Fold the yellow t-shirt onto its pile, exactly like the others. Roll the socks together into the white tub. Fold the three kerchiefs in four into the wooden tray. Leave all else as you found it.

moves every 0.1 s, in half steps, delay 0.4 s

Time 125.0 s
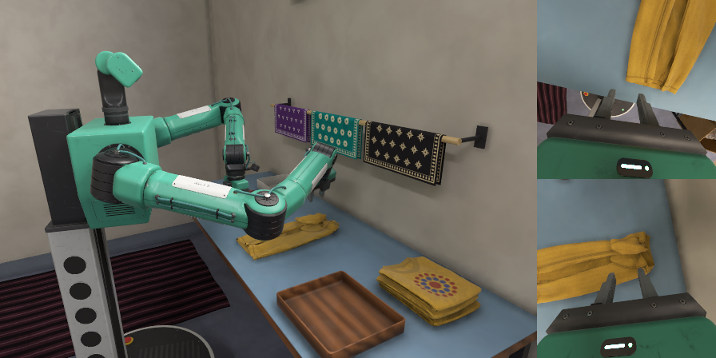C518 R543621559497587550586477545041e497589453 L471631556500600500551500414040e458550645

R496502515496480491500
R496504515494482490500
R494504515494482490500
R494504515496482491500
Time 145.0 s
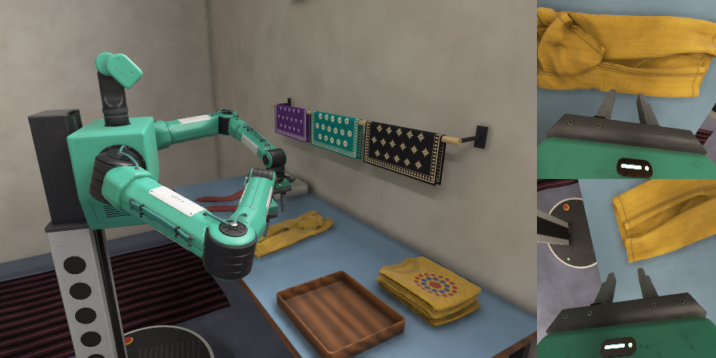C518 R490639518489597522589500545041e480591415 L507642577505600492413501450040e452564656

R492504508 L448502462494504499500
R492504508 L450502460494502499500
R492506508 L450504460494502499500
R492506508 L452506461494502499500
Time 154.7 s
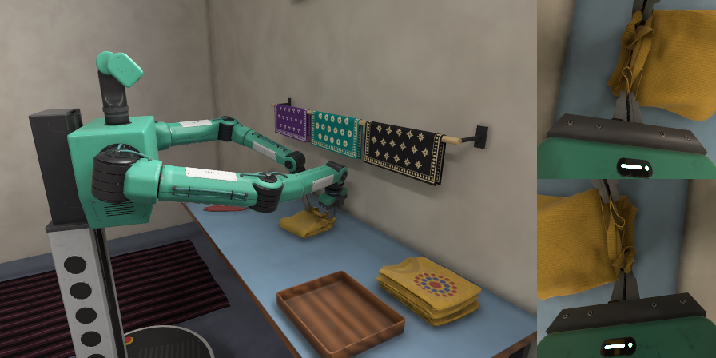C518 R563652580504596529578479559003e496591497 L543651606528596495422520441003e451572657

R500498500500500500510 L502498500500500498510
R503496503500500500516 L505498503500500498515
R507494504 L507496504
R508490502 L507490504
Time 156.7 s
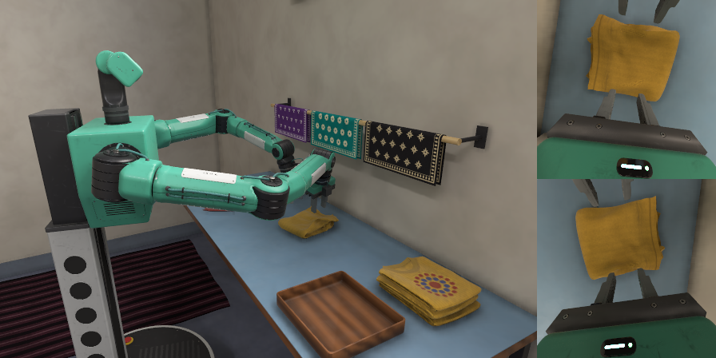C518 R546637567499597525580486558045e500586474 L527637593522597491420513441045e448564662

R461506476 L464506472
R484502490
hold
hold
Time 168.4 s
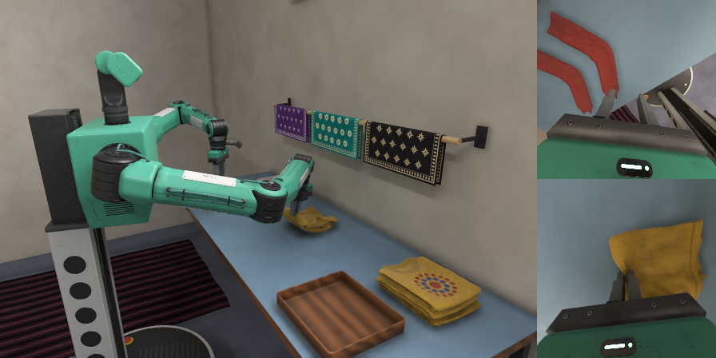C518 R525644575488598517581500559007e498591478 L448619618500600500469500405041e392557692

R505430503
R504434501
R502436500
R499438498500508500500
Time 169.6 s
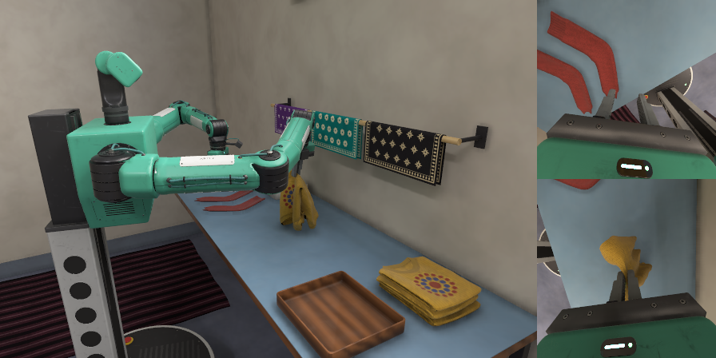C518 R526604576491598519589500545007e501570480 L448619618500600500469500405041e392557692

R492480490500530502500
R492482490502534500500
R492482490502536500500
R492484492500534500500
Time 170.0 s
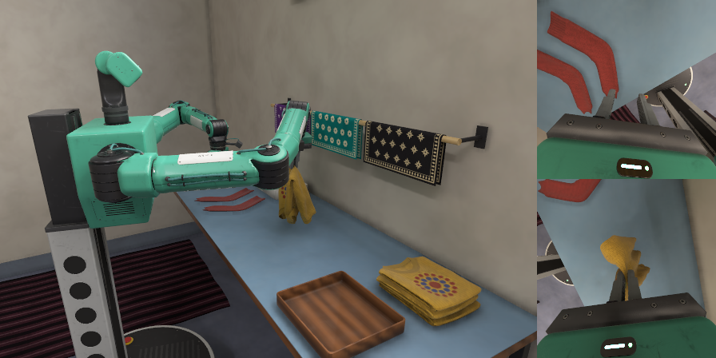C518 R524596574495598520596500528007e501566477 L448619618500600500469500405041e392557692

R492486492498534500500
R492486492500534500500
R492486490500534500500
R492486490500534500500
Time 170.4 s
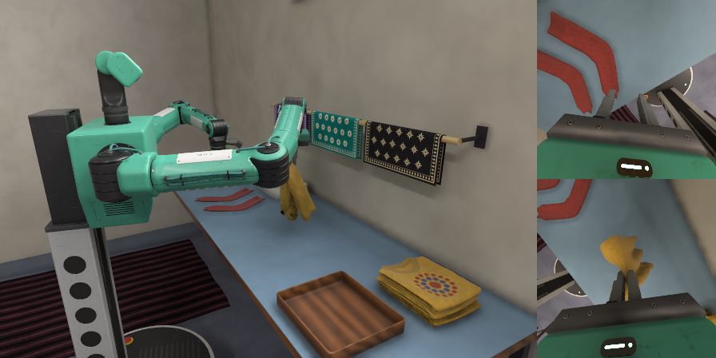C518 R523593572499598521600500504007e501564474 L448619618500600500469500405041e392557692

R494488490500534500500
R494488492500534500500
R494490492500534500500e500498502
R492490492500534500500e500498502
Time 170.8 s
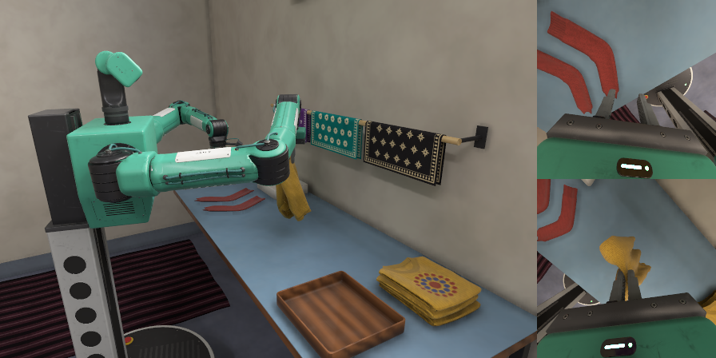C518 R521590571505598520598500479006e501562473 L448619618500600500469500405041e392557692

R492490492500534500495
R494490490500534500500 L499498498
R496492491500534500500
R496494493500534500500
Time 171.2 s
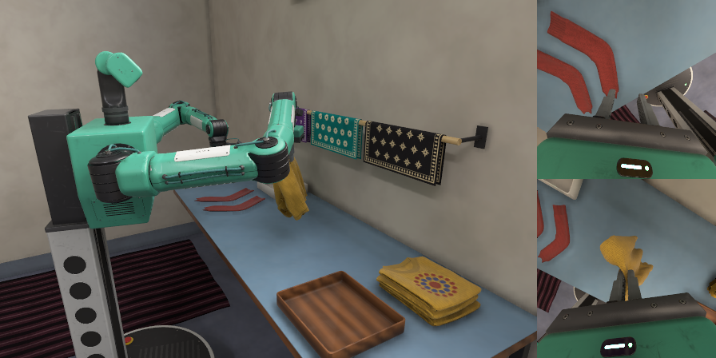C518 R520589570510598518589500455006e501560472 L448619618500600500469500405041e392557692

R494494492500534500500
R494494492500536500500
R496494493500536500500
R498496493500534500500
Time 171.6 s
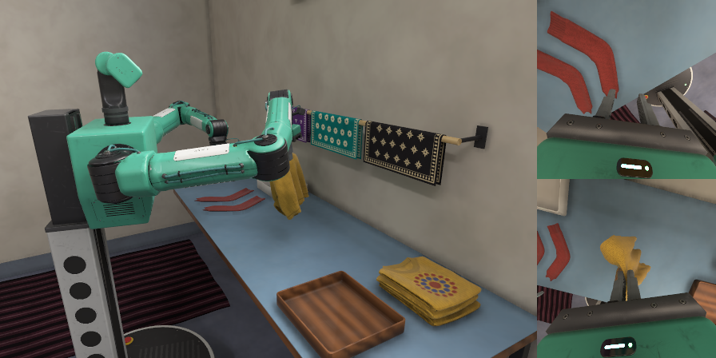C518 R520587569514598516577499436005e500558471 L448619618500600500469500405041e392557692

R498498493500532500500
R497498495500522500500
hold
hold
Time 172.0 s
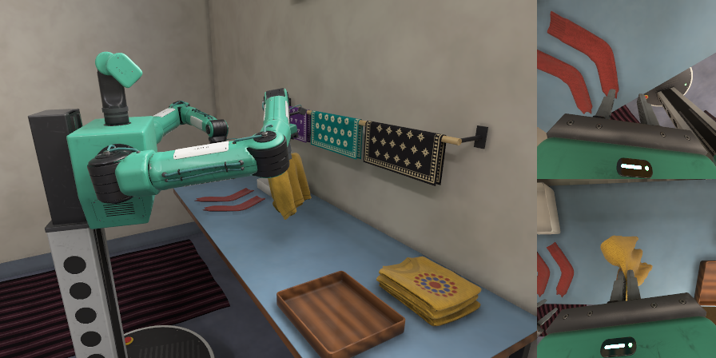C518 R519586568518598512559499419005e500556472 L448619618500600500469500405041e392557692

hold
hold
R499498496
hold
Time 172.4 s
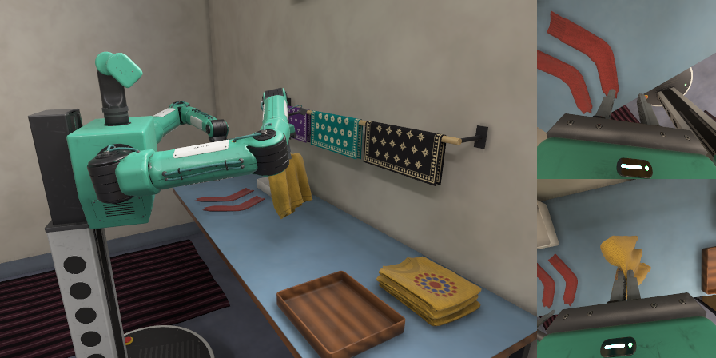C518 R519586567519598509545499411005e500555473 L448619618500600500469500405041e392557692

R499498496
hold
hold
hold
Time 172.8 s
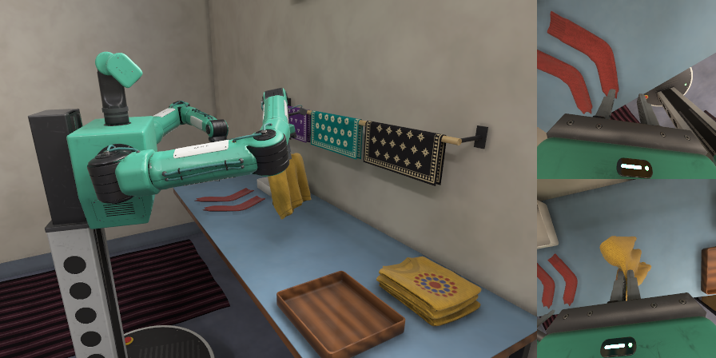C518 R519586567519598509545499411005e500555473 L448619618500600500469500405041e392557692

hold
hold
hold
hold
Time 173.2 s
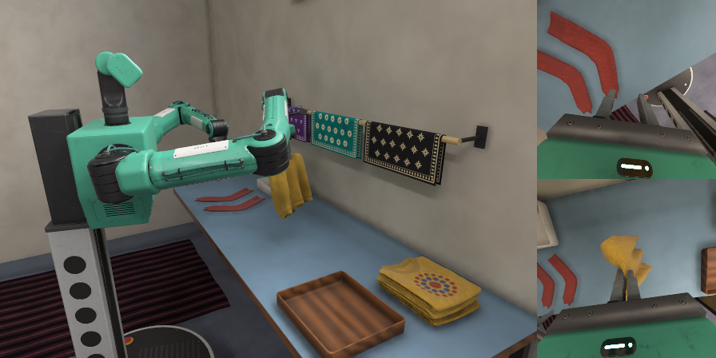C518 R519586567519598509545499411005e500556473 L448619618500600500469500405041e392557692

hold
hold
hold
hold
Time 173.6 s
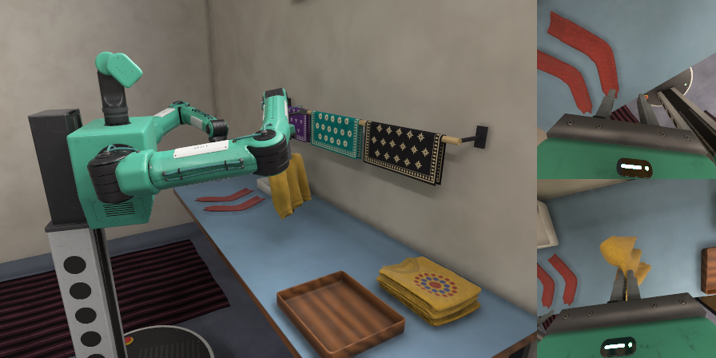C518 R519586567519598509545499411005e500556473 L448619618500600500469500405041e392557692

hold
hold
hold
hold
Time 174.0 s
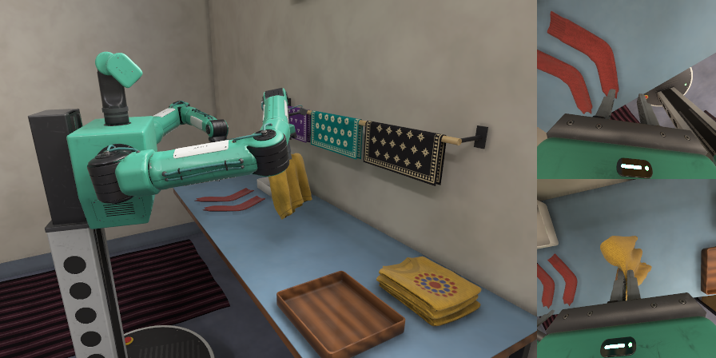C518 R519586567519598509545499411005e500556473 L448619618500600500469500405041e392557692

hold
hold
hold
hold
hold
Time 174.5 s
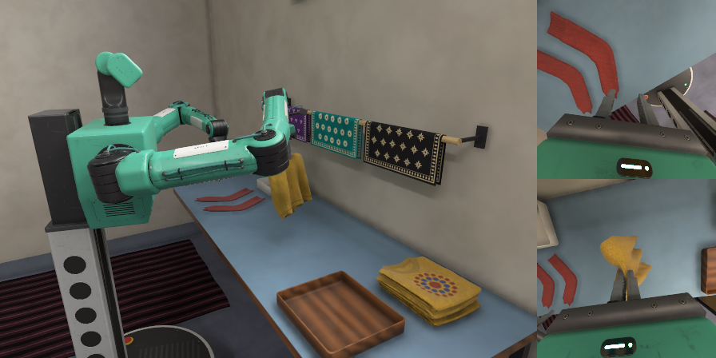C518 R519586567519598509545499411005e500556473 L448619618500600500469500405041e392557692

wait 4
L515500500492510490500
L532502502485518480500
R497498497 L538504504482520475500
L540504504482520475500
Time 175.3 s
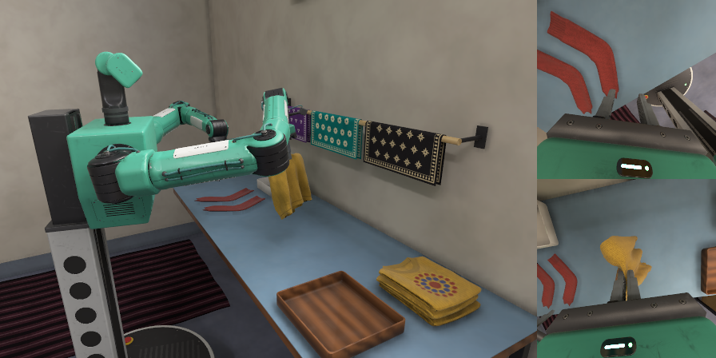C518 R519586567519598509545499411005e500556473 L448619618500600500469500405041e392557692

L541504502482522475500
L539504500482522475500e466512504
L539504500482522475500
L541504502482520475500
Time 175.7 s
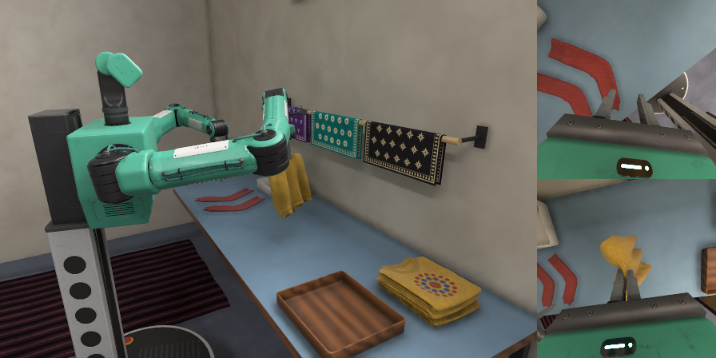C518 R519586567519598509545499411005e500556473 L454620619513599489458495409041e386560694

L538504504482520475500
L538504504482520475500
L540504504482520475500
L541504502482522475500
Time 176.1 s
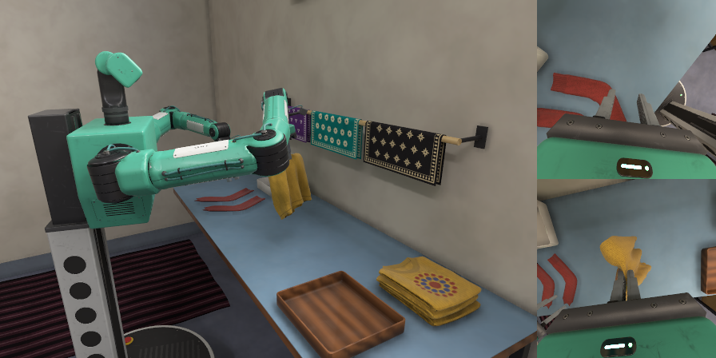C518 R519586567519598509545499411005e500555472 L463621619526593473442492419041e379563694

L541504502482522475500
L538504504482520475500
L538504504482520475500
L536502503483520477500
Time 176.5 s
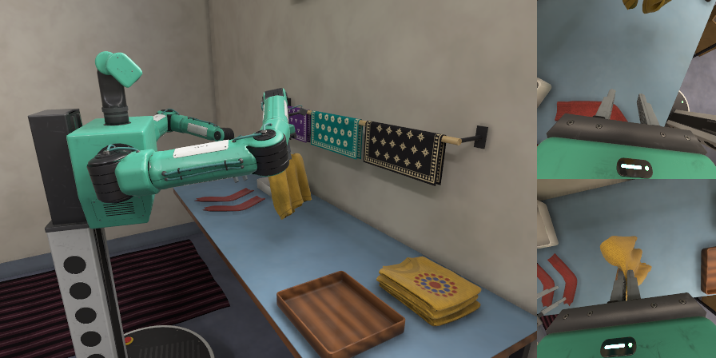C518 R519586567519598509545499411005e500556472 L471622620535584458431493428041e374567695

L524500502491512485500
L508500500498504493500
hold
hold
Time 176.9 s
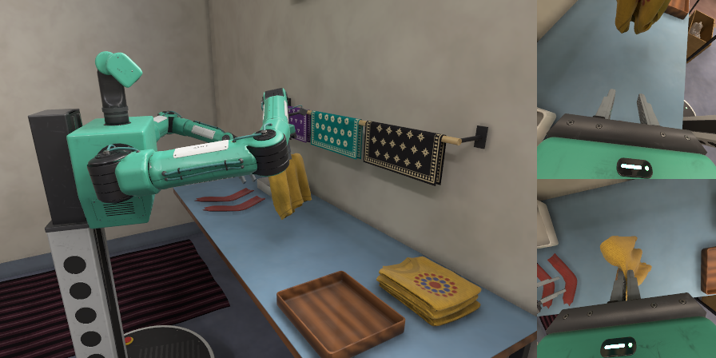C518 R519586567519598509545499411005e500556472 L480624621541568439418498442041e374569695

hold
hold
hold
hold
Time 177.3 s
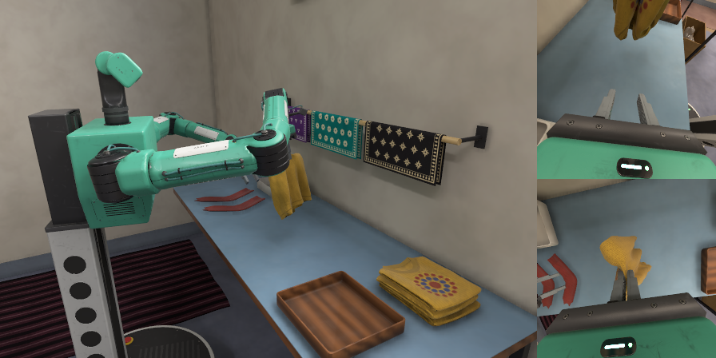C518 R519586567519598509545499411005e500556472 L483624622542564436416500446041e376570695

hold
hold
hold
hold
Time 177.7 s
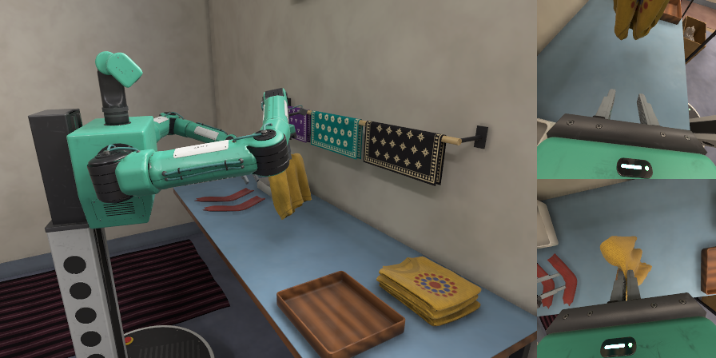C518 R519586567519598509545499411005e500555472 L483624622542564436416500446041e376570695

hold
hold
hold
hold
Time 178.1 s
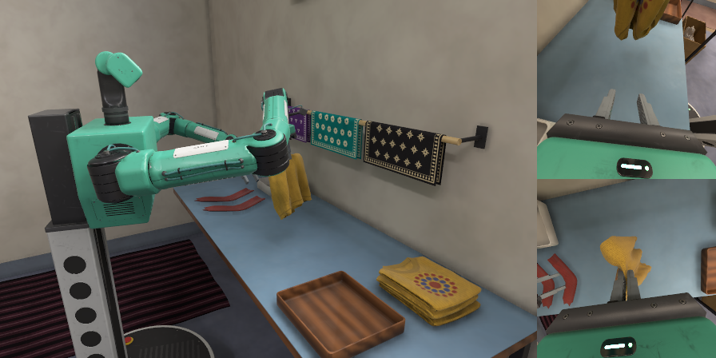C518 R519586567519598509545499411005e500555472 L483624622542564436416500446041e376570695

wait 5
R499498496515500508500
R500498494528500513500
R502500490533500517500
R502500492533500517500
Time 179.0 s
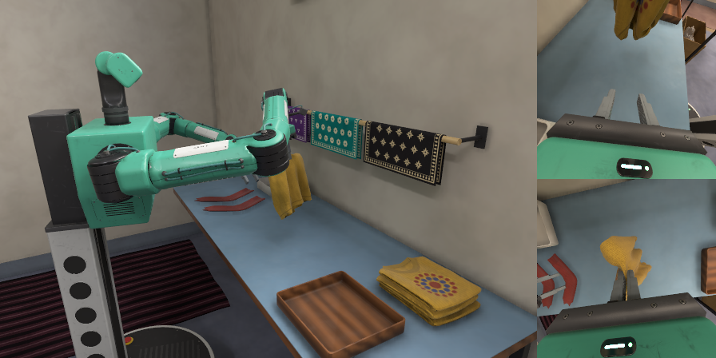C518 R519586567519598509545499411005e500556472 L483624622542564436416500446041e376570695

R500500494533500517500
R500498494533500517500
R501498494533500517500
R502500492533500517500
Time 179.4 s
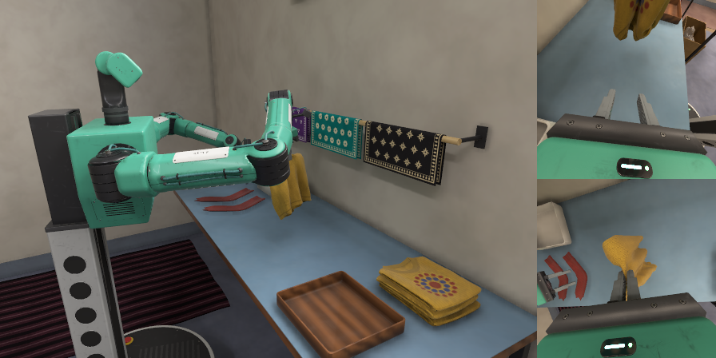C518 R519587566512596524545516412005e500561466 L483624621542564436416500446041e376570695

R500500492531502516500
R500500492531500516500
R500500494533500517500
R501502494533500517500
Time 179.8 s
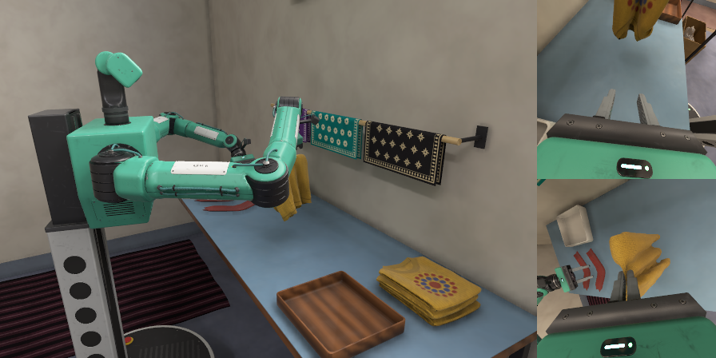C518 R520587565500589546542541419004e500571456 L483624622542564436416500446041e376570695

R501500494533500517500
R502500492533500517500
R500500492533500515500
R500500494533500515500
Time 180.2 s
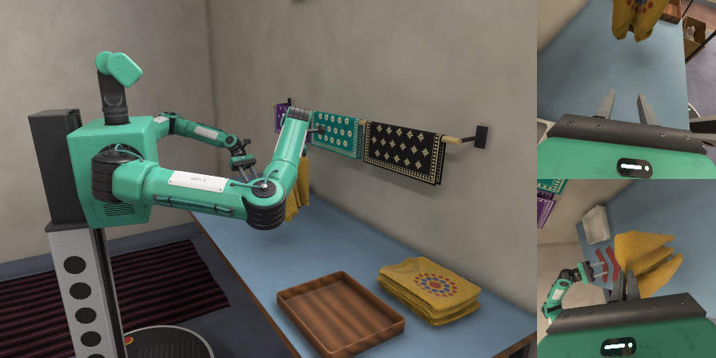C518 R520587564491576564535563431004e497582449 L483624622542564436416500446041e376570695

R500500494533500517500
R501500494533500517500
R502500492533500517500
R502500492531500516500
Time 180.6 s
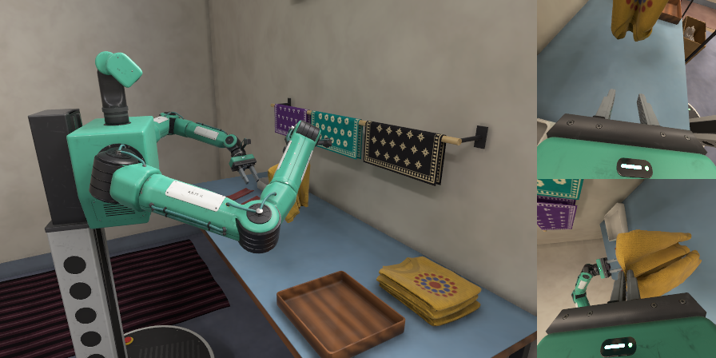C518 R521588563483557580527581448004e493594443 L483624622542564436416500446041e376570695

R499500496520500509500
hold
hold
hold
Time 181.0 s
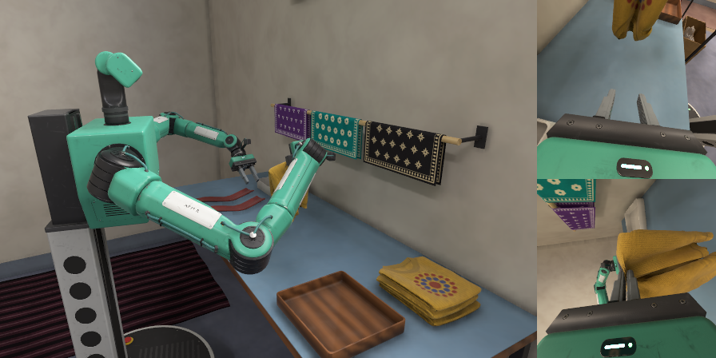C518 R521588563477535591516593468004e488607441 L483624622542564436416500446041e376570695

hold
hold
hold
hold
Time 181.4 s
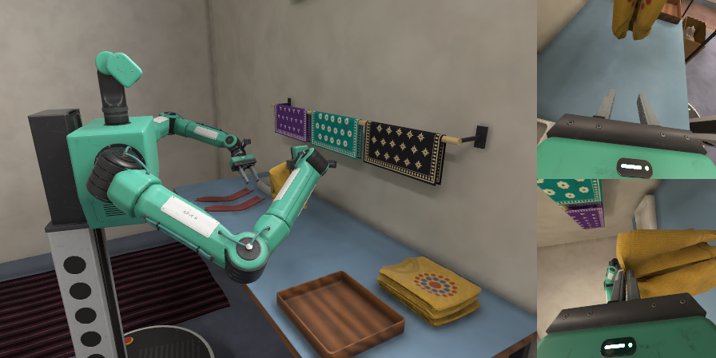C518 R521589562476526594512596477004e486611441 L483624622542564436416500446041e376570695

hold
hold
R483514527496500499500
R469532556493500496500
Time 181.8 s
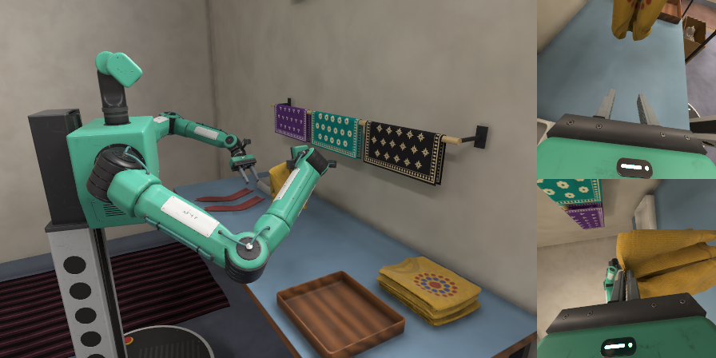C518 R521589562476526594512596477004e486611441 L483624621542564436416500446041e376570695

R465540563491500496500 L499498498
R471542550491500496500
R479542532491500496500
R487542517491500496500
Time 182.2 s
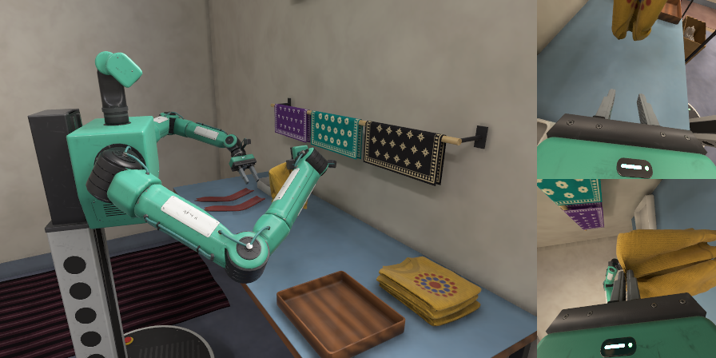C518 R521589563476526593512596476004e486611442 L483624621542564436416500446041e376570695

R499544498489500493500
R506544483489500493500
R513544466489500495500
R520544455489500495500
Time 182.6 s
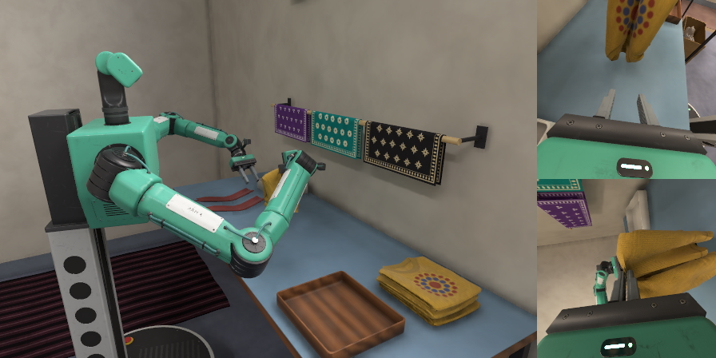C518 R515598575477533591515594470004e488612448 L483624621542564436416500446041e376570695

R523546450489500493500
R524548448489500493500
R524550446487500493500
R527556445485502492500
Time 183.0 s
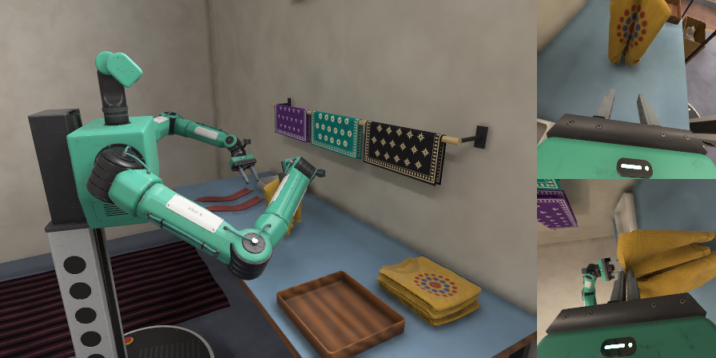C518 R516609573478542588520590462004e487612446 L483624621542564436416500446041e376570695

R528560441487500495500
R530562438487500495500
R530562438487500493500
R528560439487500493500
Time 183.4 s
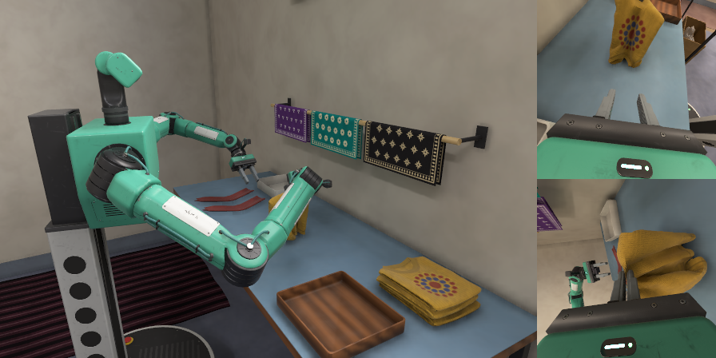C518 R521619563480550584524586454004e485613439 L483624621542564436416500446041e376570695

R525556444487500493500
R523552452487500493500
R519546459487500493500
R517540465487500495500
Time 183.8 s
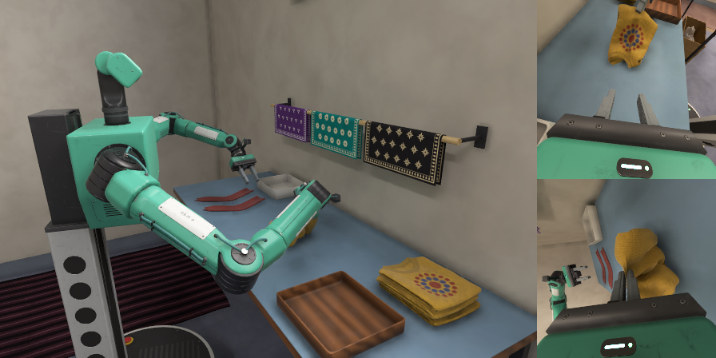C518 R527631552483558580527581447004e482613433 L483624621542564436416500446041e376570695

R514534469487502495500
R513532472487500493500
R508530477489500493500
R507526481489500493510
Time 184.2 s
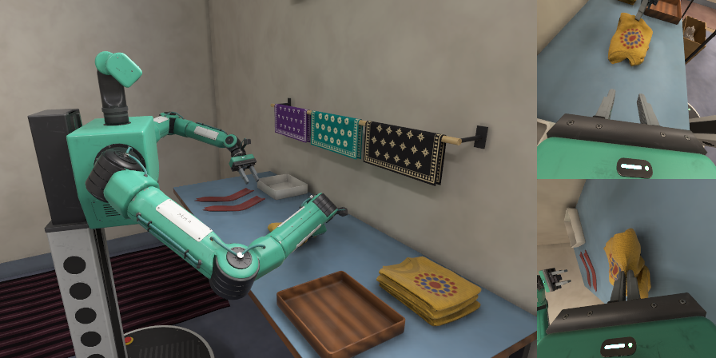C518 R532644540486566574531574440004e480613429 L483624621542564436416500446041e376570695

R505514487
R504502491496500499514
R502494490
R503488486500500500508
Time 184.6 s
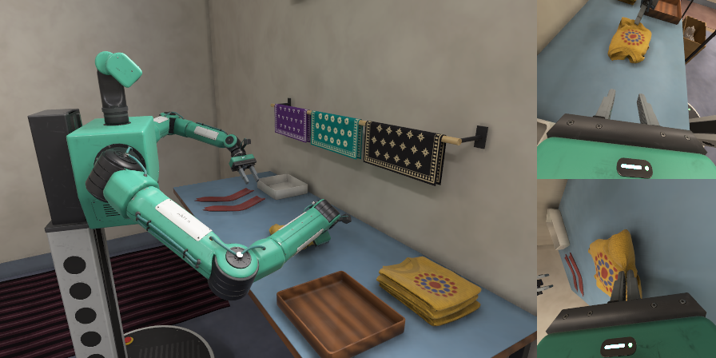C518 R535651534489573568534567434004e479613428 L483624621542564436416500446041e376570695

R511472474
R517460465498500500500
R520464480486498497500
R516476508474498495504
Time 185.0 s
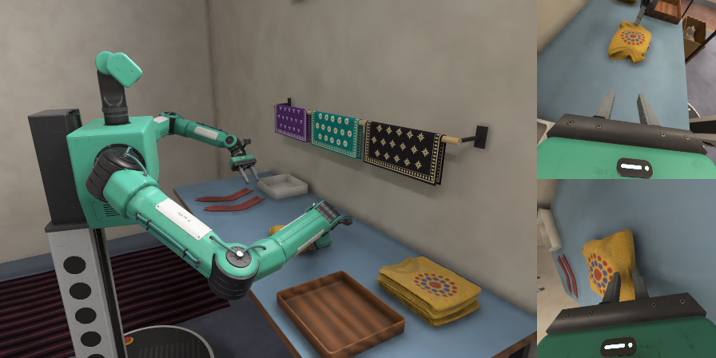C518 R537653532490575565535564431022e480612428 L483624621542564436416500446041e376570695

R514482524469496494500
R514484526469496494503
R513484522469496494500
R513484522467496493500
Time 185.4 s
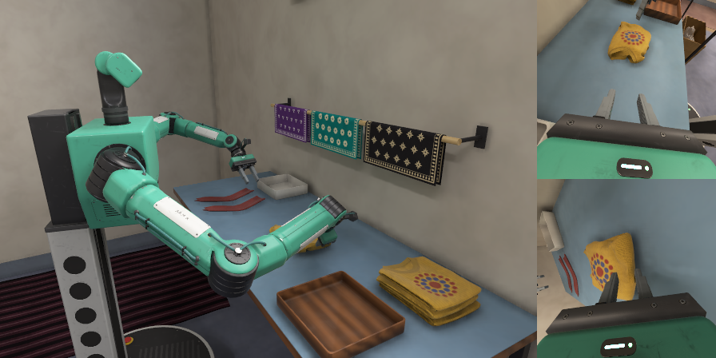C518 R539647527490576564535563430030e481608426 L483624621542564436416500446041e376570695

R515482522467498492500
R514482524467498492504
R515484522469496494500
R515484522469496494503
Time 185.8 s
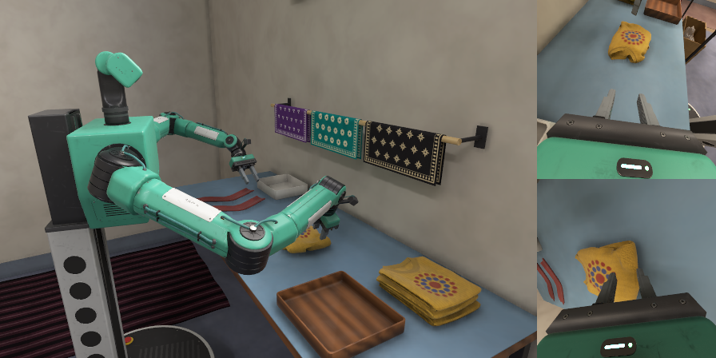C518 R543644532492589546539545420037e489600437 L483624621542564436416500446041e376570695

R513484522469496494500
R513484520469496494500
R507488512481498495500
hold
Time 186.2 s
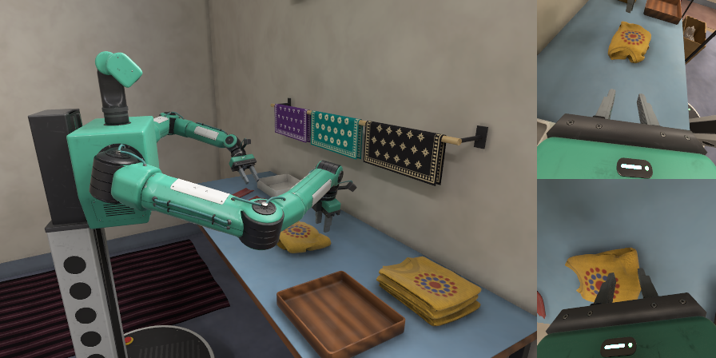C518 R547641537496597523543522412041e496592450 L483624621542564436416500446041e376570695

hold
hold
R499498498500500500500 L504498478503488505500
L507500458506476508500
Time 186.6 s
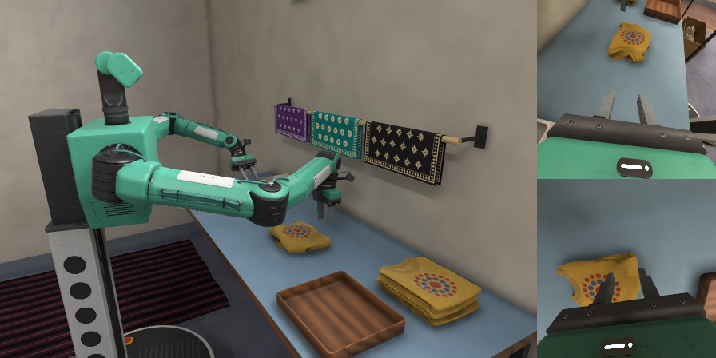C518 R550637542500600500546500411044e499586464 L483624622542564436416500446041e376570695

Re500502506 L510500445506472508500e546480497
L511502443506472510500
R499500498 L512502443506470510500
L512504443506470510500
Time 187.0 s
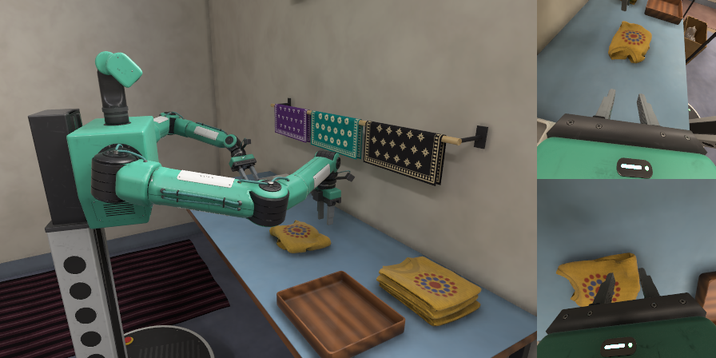C518 R550637542500600500546500411044e499586464 L483624620543565438418499443041e377570695

L515504442508470510500
L515506442508470510500
L517506440506470510500
L517506440506470510500
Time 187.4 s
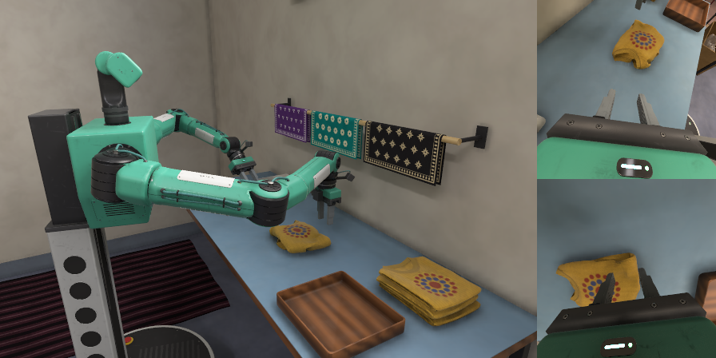C518 R550637542500600500546500411044e499586464 L485625610549570449430498429041e387566694

L517508440508470508500e606500457
L517508440508470508500e609498445
L518508439508470510500e609498437
L520508439506470510500e605498428
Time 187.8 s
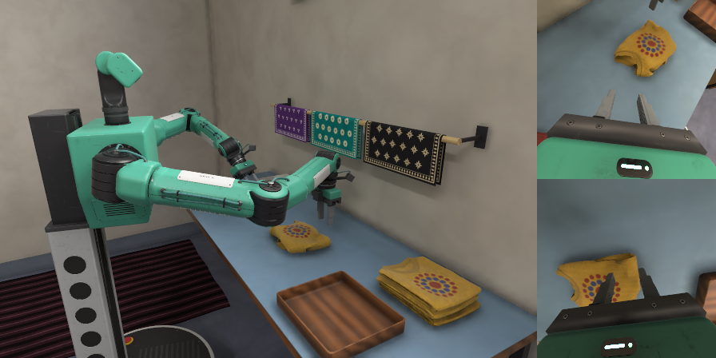C518 R550638542500600500546500411044e499586464 L489626599554576464447497415041e405565689

L521508433503472511500
L525510428501472511500
L531512421499472512500
L536512416499474512500e585508404
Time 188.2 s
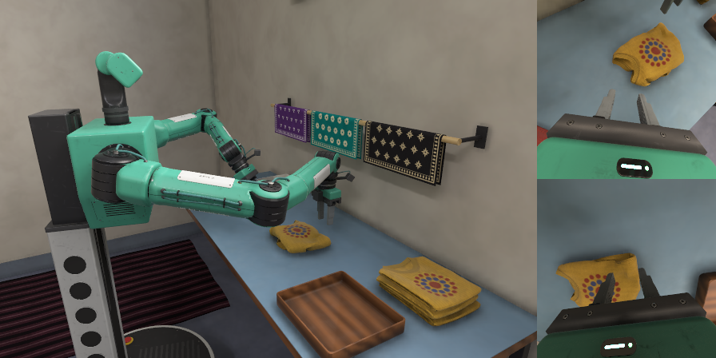C518 R550638542500600500546500411044e499586464 L494628585555581482470499405041e427565679

L541512413499474512500e578510398
L541512411499474510500e571514392
L541514411499474512500e563518392
L543516414499474512500e553516390
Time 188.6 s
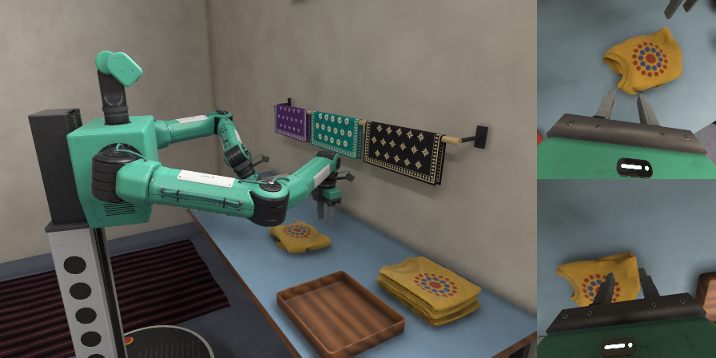C518 R550638542500600500546500411044e499586464 L499630572552585493488499401041e448566662

R494504500 L539520419499472512500
R492506500500500500497 L538518425498472510500
R490516499 L532520438498474510500
R490520499 L527522449498474510500
